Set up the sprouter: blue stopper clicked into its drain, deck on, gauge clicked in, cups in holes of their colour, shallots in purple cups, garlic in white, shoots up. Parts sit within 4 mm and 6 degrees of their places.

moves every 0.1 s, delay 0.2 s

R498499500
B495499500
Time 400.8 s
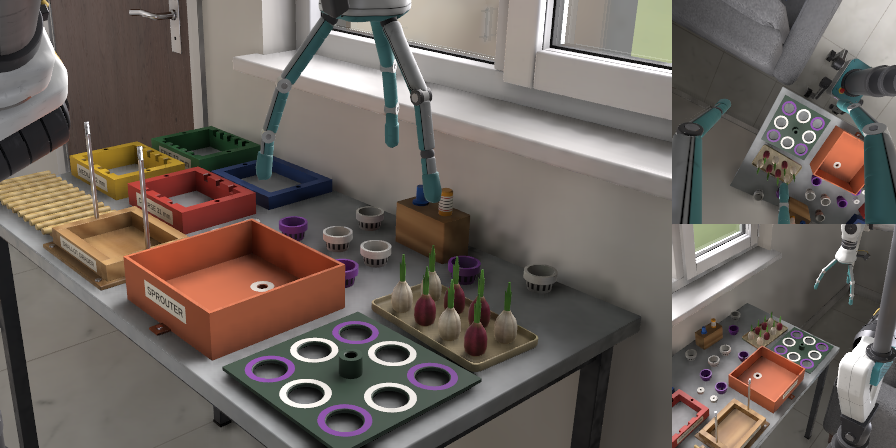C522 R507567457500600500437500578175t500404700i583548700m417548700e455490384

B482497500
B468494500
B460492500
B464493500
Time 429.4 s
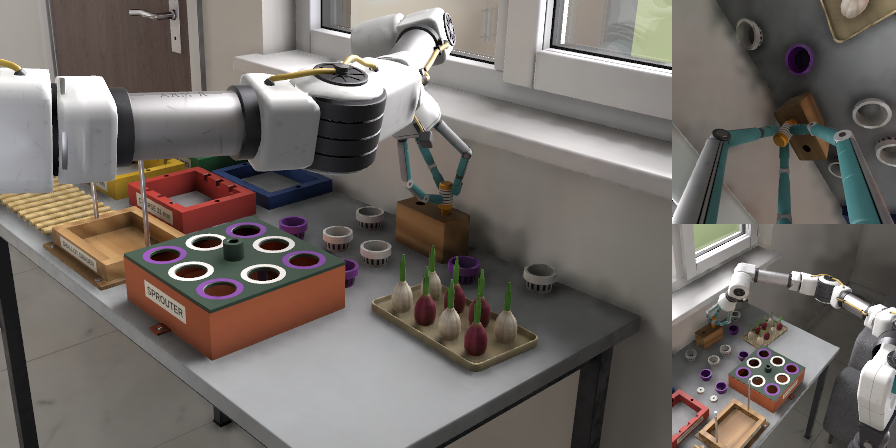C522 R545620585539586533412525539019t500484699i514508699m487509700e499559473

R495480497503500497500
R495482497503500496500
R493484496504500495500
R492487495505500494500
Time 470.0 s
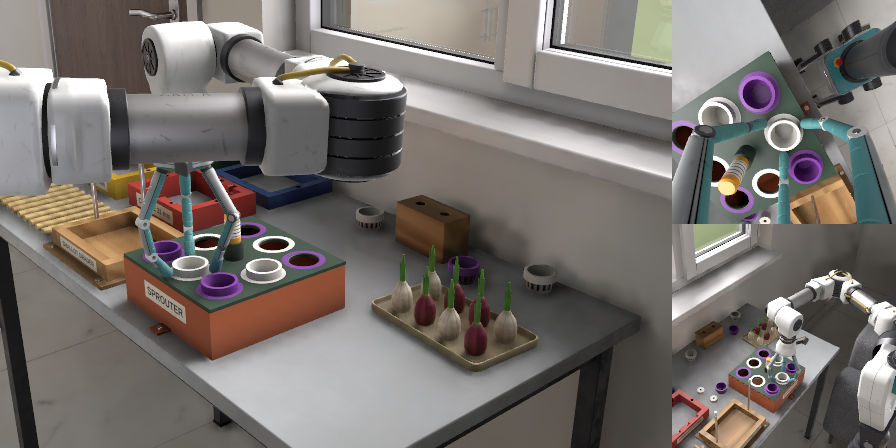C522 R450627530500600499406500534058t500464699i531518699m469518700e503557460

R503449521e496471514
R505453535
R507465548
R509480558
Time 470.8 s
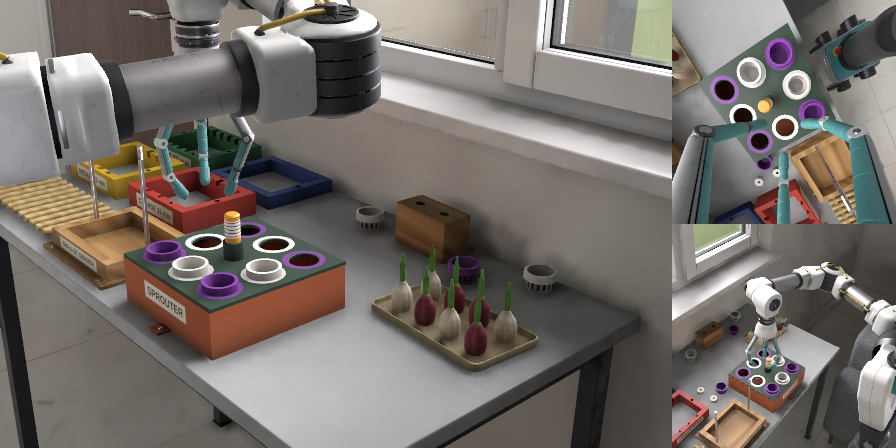C522 R455607553500600499406500534058t500464699i531518699m469518700e498545475

R510529559
R510534557502500499500
R509537552
R508540546
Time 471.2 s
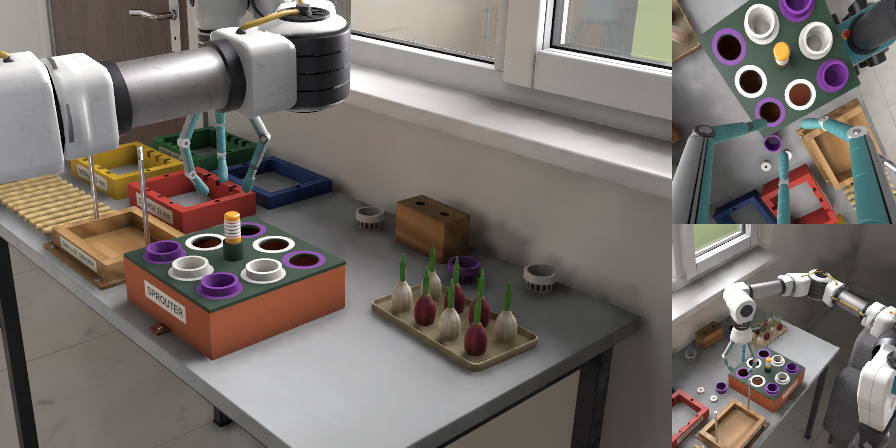C522 R458613571500600498406500534058t500464699i531518699m469518700e491547489

R505539536
R503534524
R501525513
R500514506
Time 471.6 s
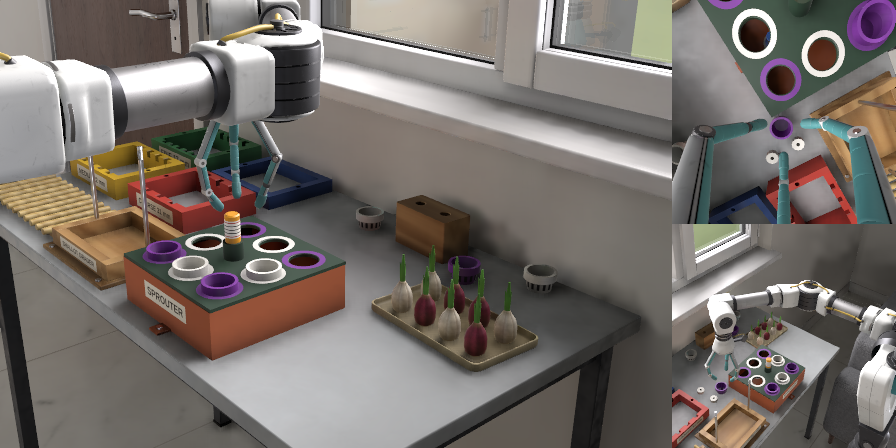C522 R461627588500600499406500534058t500464699i531518699m469518700e482553500

hold
hold
hold
R499509499
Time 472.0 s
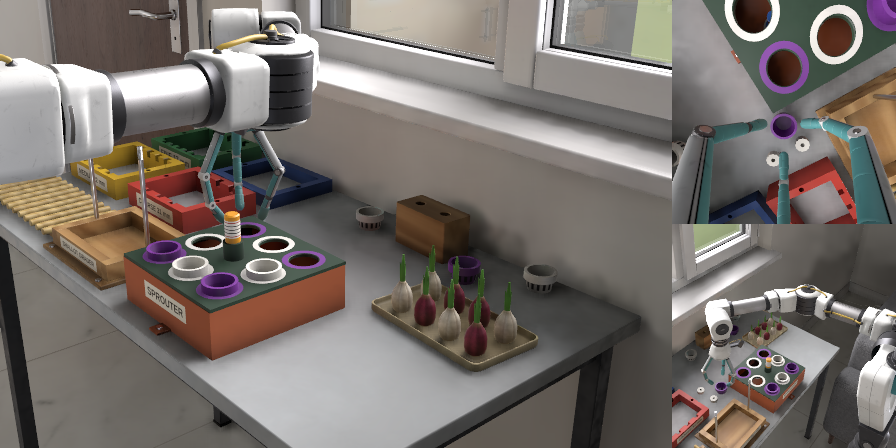C522 R462632590500600500406500534058t500464699i531518699m469518700e480557503

R500519499500500501500
R500525499
R499523499t500502501i498499500m503499500
R498516500t500504501i496498500m505498500
R498509500t500505500i496498500m505497500
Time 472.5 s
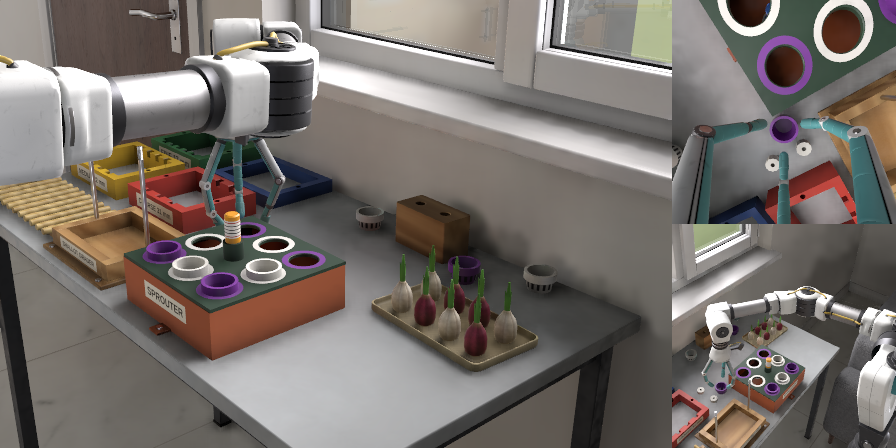C522 R462637590500600500406500534058t500464699i531518699m469518700e480560502

Rt500506500i496498500m504497500
Rt500506500i496498500m504497500
Rt500501500i496497500m500499500
Rt500504499i495497499m505497499
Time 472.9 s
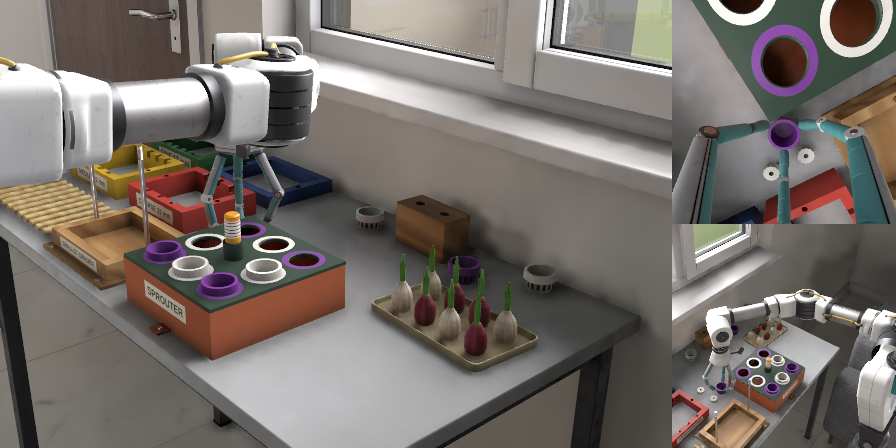C522 R462642590499600500406499534049t500469700i527516700m474515700e480562503

Rt500508497i490494497m511493496
Rt500509498i490494497m512493497
hold
R499497500t500508498m511494497
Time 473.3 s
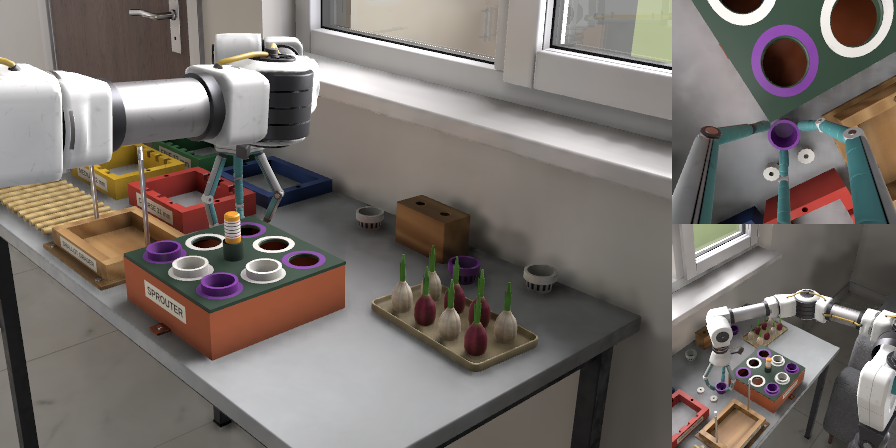C522 R462642590499600500406499534046t500471700i526515700m475515700e480562502

R499485500
R499470500
R499451499500499500500
R499439497500498500500
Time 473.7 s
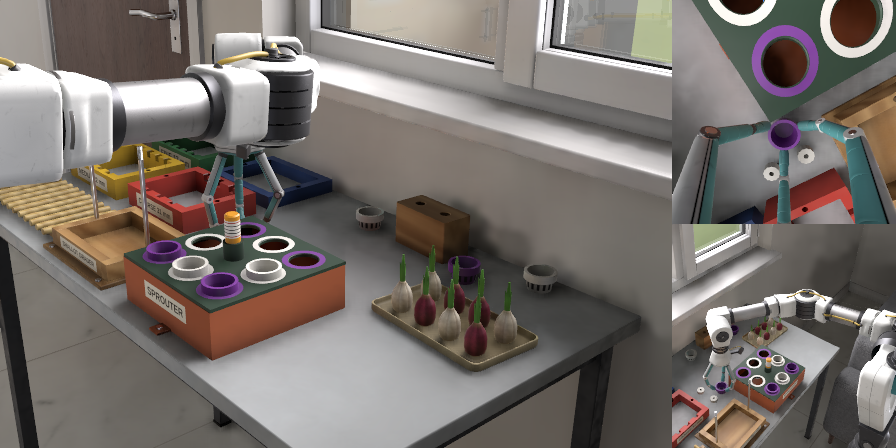C522 R462641590499600500406499534045t500471699i526515699m475514699e480562502

R504435488500495500500
R510438477500492499500
R519451461500490499500
R527466449500488500500
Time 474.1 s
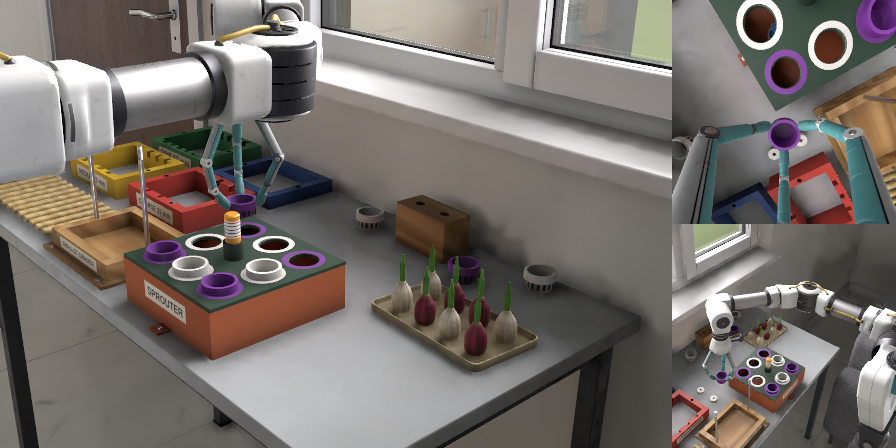C522 R463624589499600500405499532045t500471699i526515699m475515699e482552501

R532483440499487500500
R534495437499486500500
R534505436499486500500
R533512436499486500500
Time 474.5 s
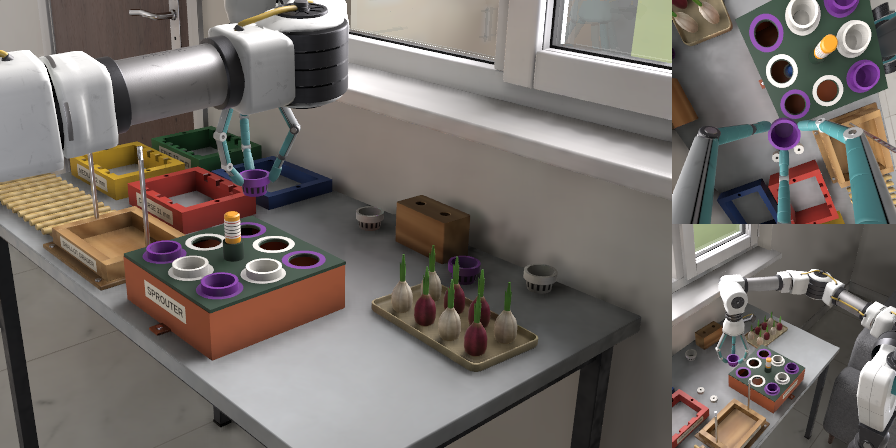C522 R471611574500600501402500520045t500471699i526515699m475515699e492546487

R532518439499487500500
R529521444499489500500i490493497
R523521454499491500500
R517517466499494500500
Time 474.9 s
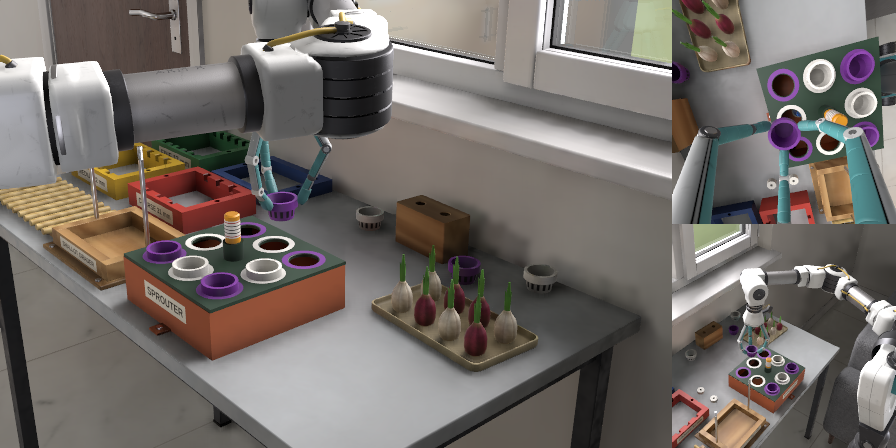C522 R482614553500600501400500504045t500471699i526515699m475515699e502549466

R509511480
hold
hold
hold
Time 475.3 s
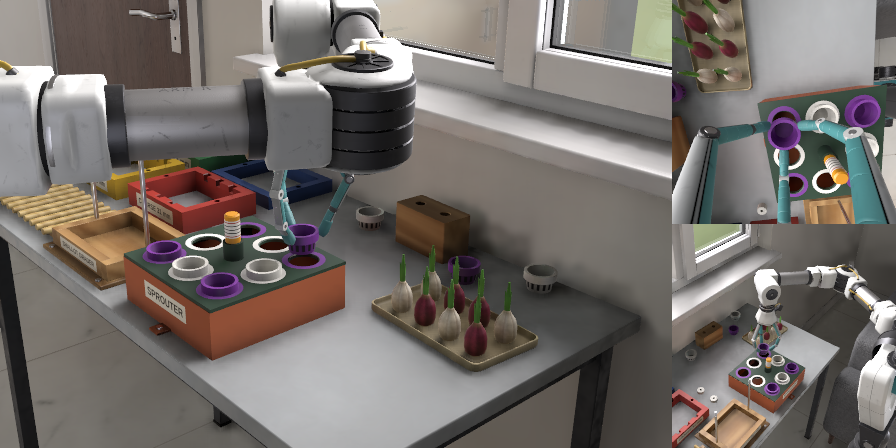C522 R489620540500600500400500496045t500471699i526515699m476515699e505552453

hold
R499506500
R498513500
R498518500
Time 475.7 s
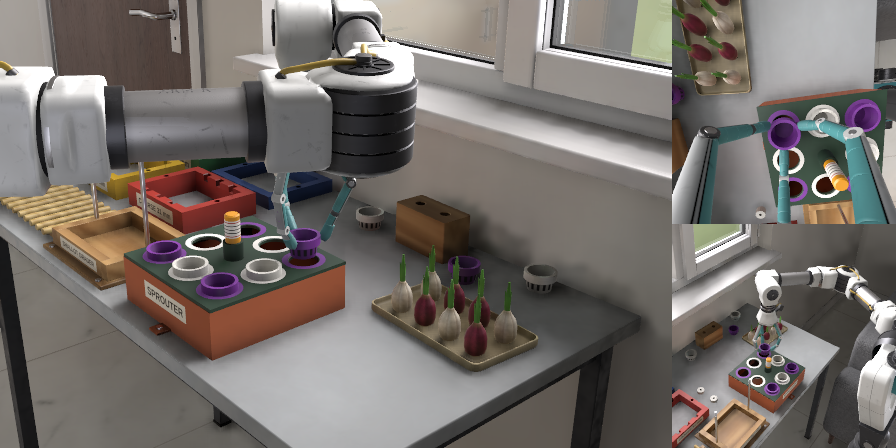C522 R489621539500600500400500495045t500471699i526515699m475515699e505553452

R499516500t500506499i492495498m508495498
R499511500t500502500i497498500m503498500
R499506500t500499500i501500500m499500500
Rt500499500i501501500m499501500
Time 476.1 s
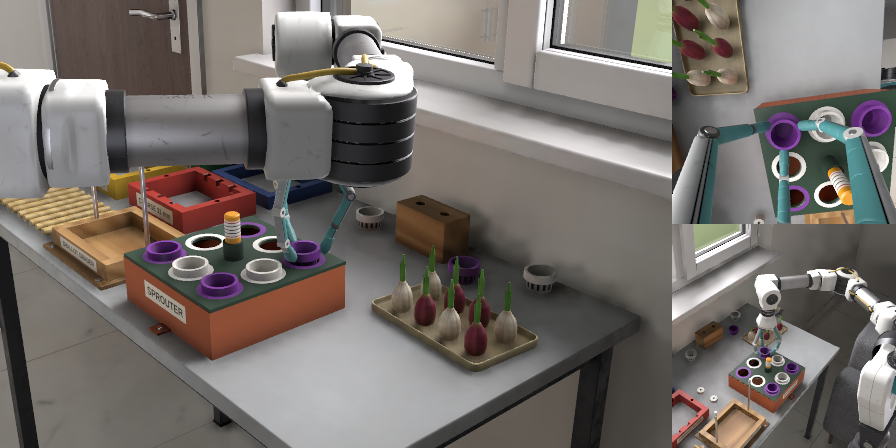C522 R489626539500600500400500495046t500471699i526515699m475515699e505555452

Rt500498500i502501500m498501500
Rt500498500i502501500m498501500
Rt500496500i504502500m496502500
Rm496502500
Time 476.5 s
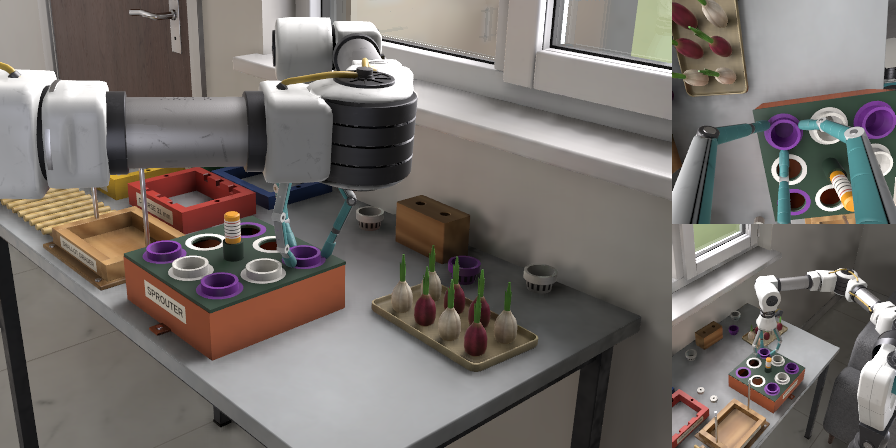C522 R489627539500600500400500495050t500469699i527516700m474516700e505556452

Rt500497500
R499493501
R501481501501499499500
R509471504
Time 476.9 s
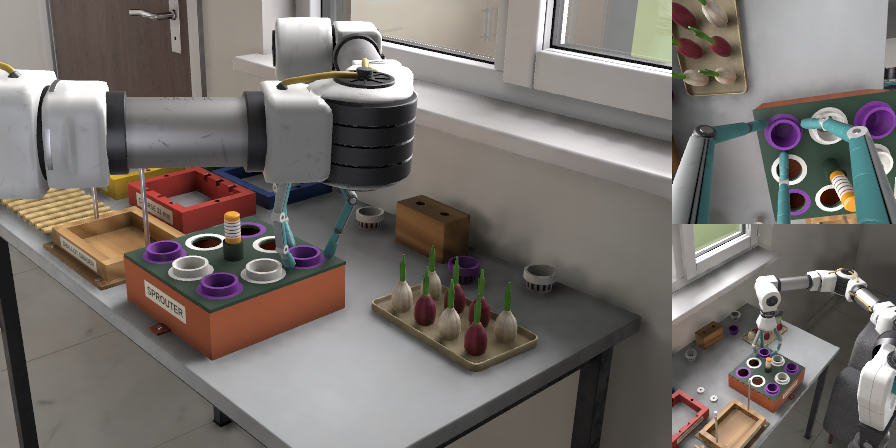C522 R489627539500600500400500495058t500465699i531518700m470518700e505556452

R523467509501498499500
R538472515501498499500
R551479520502497499500
R559488522502496499500e497492514
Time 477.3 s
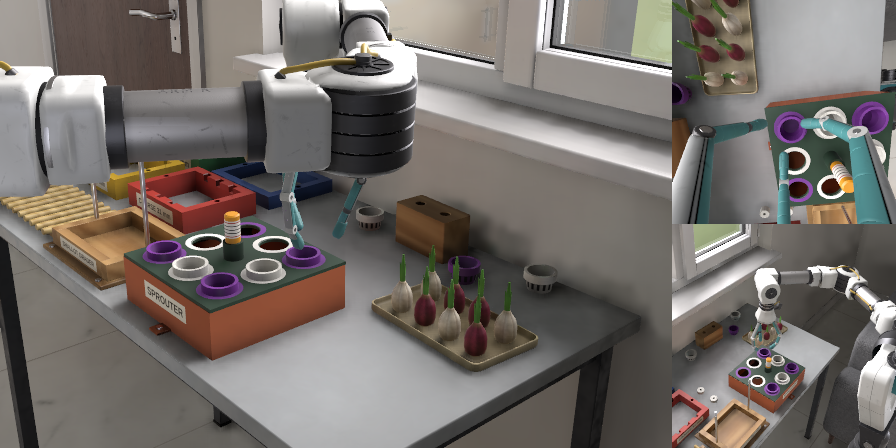C522 R494619541501600501400501494059t500464699i531518700m469518700e505553452

R563495523503496499500
R565502523503496498500
R565507524503496498500
R564512523503496498500
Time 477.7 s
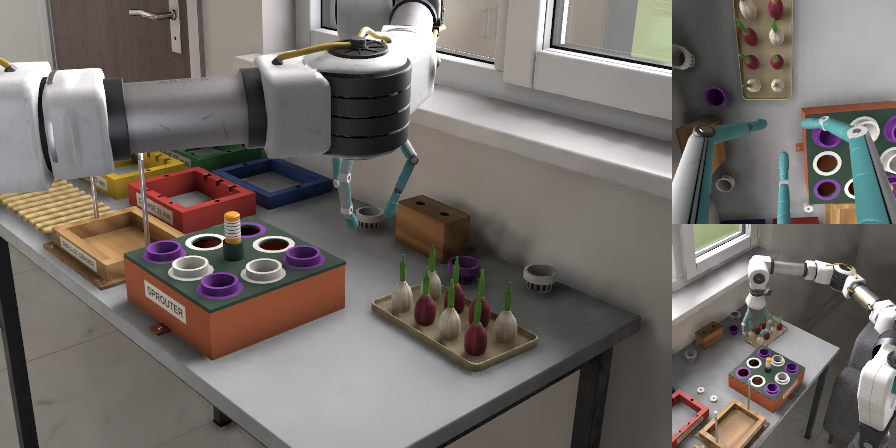C522 R513616548500600503401501490059t500464699i531518700m469518700e504550457

R563516523503496498500
R559521522503496497500
R554526521
R543529516502498497500
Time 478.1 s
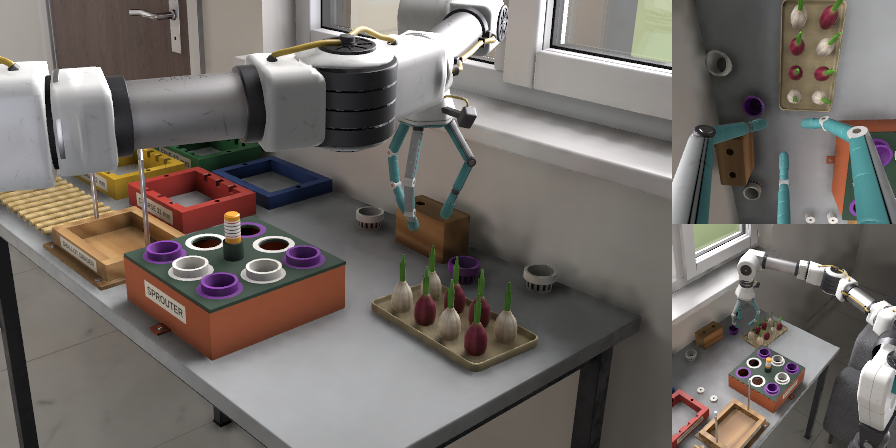C522 R535620556501600506401502485059t500464699i531518700m469518700e501551467

R529529511502498498500
R516523506
hold
hold
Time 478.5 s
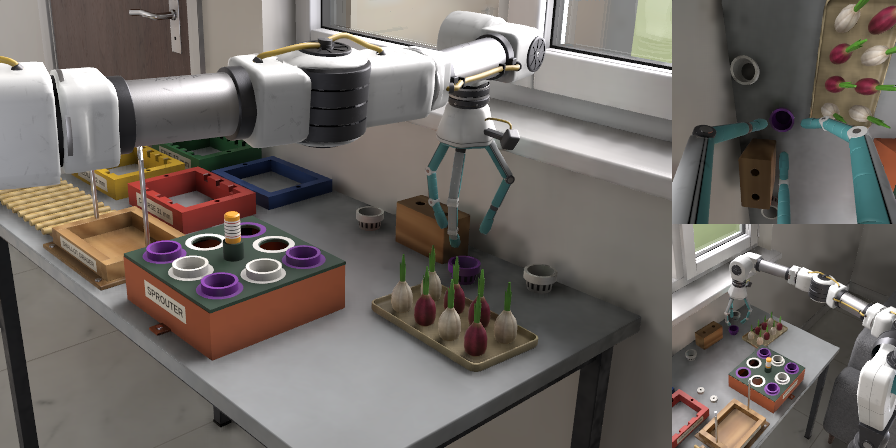C522 R549629561502600508402503483059t500464699i531518700m469518700e495555482

hold
R498499499
hold
R498501499
R498509499
